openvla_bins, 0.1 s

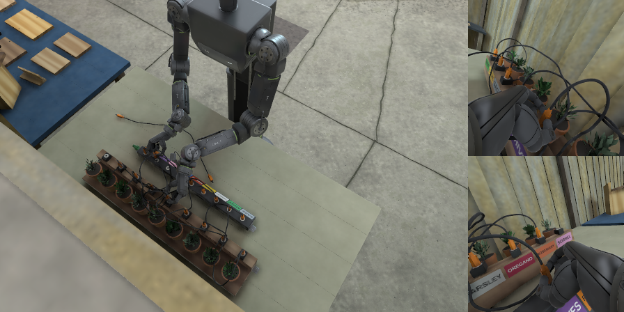R -337 6 1430, -7 100 -1, -99 -7 -11, 2, tips 14 28 91, 15 49 91, 5 38 53, -8 36 46, -19 35 42. L -259 165 1270, -78 61 10, -54 -75 39, 2, tips 14 -29 90, 15 -49 92, 6 -38 53, -8 -36 47, -19 -35 43. Base. Camera 1314, 0 -50 -87

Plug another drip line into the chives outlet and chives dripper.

128 129 129 127 130 127 0 128 128 128 128 128 128 128 128 128 128 128 128 128 128 128 129 129 128 129 128 128 0 128 128 128 128 128 128 128 128 128 128 128 128 128 128 128 128 128 128
